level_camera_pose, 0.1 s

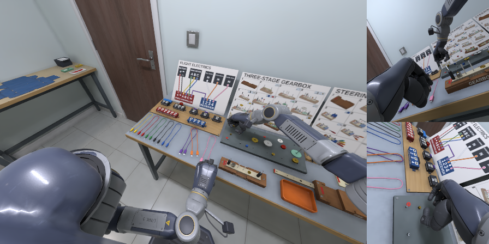R 277 508 452, -2 100 3, -50 -3 87, 10, tips 17 29 106, 18 64 108, 6 43 74, -10 41 66, -21 39 60. L 130 502 233, 39 65 66, -19 75 -63, 0, tips 21 -44 80, 18 -48 125, 6 -43 74, -10 -40 66, -22 -38 60. Base. Camera 572, 0 70 71, 100 0 0
R569627363498600503450497587010t500500500i500500500m500500500r500500500l500500500 L532626308539565566481575437000t500500500i500500500m500500500r500500500l500500500 B500500500

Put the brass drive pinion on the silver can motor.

R569632365498600503445496584010l501500499 Lt501499501i499499501m500500501l500500501
